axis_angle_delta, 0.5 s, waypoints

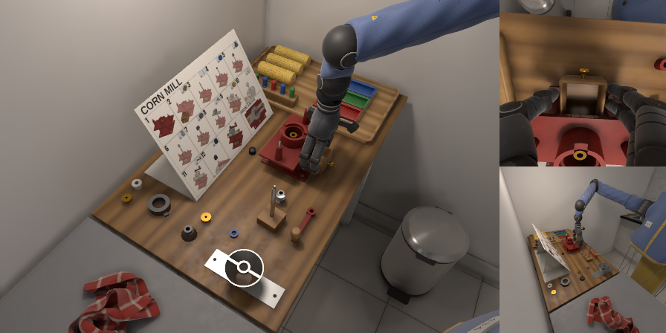R 680 -295 52, -1 0 -100, -35 94 0, 85, tips 0 -55 177, 15 53 178, -15 53 178. Base. Camera 221 301 873, 51 -39 -77, -60 -80 0

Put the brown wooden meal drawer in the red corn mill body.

position: -2.2 -0.9 2.1; rotation: 0.36 -0.93 0.00 9.9; gripper: 6.1; thumb: 0.0 1.2 0.0; index: 0.0 -1.2 0.0; middle: 0.0 -1.2 0.0
